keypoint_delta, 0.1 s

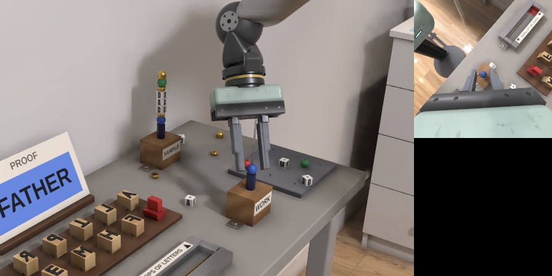R 94 478 978, 13 85 -50, -98 3 -20, 29. Camera 572, 2 41 91, 100 -5 0

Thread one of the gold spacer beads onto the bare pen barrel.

R498497512495500499504500501
